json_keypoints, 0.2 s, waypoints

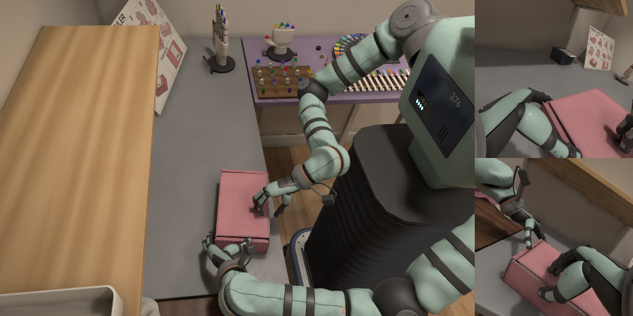R 424 56 82, 22 23 -95, 97 -13 19, 29, tips 13 18 105, 18 57 105, 3 62 105. L 528 107 59, -47 -74 -48, -88 39 27, 81, tips 15 9 103, 18 -89 104, 4 -89 105. Base. Camera 591 481 837, -11 -62 -77, -99 11 5
{"right": {"points": [397.9, 28.1, 195.8, 400.1, 59.1, 77.3, 448.1, 52.5, 86.7], "thumb": [13.3, 17.6, 105.0], "index": [17.8, 57.2, 104.7], "middle": [3.3, 62.1, 105.5]}, "left": {"points": [585.0, 196.0, 116.1, 483.9, 126.8, 72.2, 572.5, 87.8, 45.0], "thumb": [15.4, 9.5, 102.5], "index": [17.7, -88.9, 103.7], "middle": [3.7, -89.5, 104.9]}, "base": [0.0, 0.0, 0.000]}

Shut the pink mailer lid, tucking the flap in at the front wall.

{"right": {"points": [396.9, 28.0, 185.7, 403.6, 58.2, 68.2, 441.9, 52.9, 75.6], "thumb": [13.3, 28.8, 102.5], "index": [17.8, 53.8, 104.2], "middle": [3.3, 59.2, 105.4]}, "left": {"points": [584.9, 195.4, 113.8, 487.7, 125.9, 66.7, 568.3, 89.3, 43.3], "thumb": [2.9, 3.5, 102.5], "index": [17.8, -88.7, 103.8], "middle": [3.5, -88.5, 105.4]}, "base": [0.5, 0.0, 0.000]}
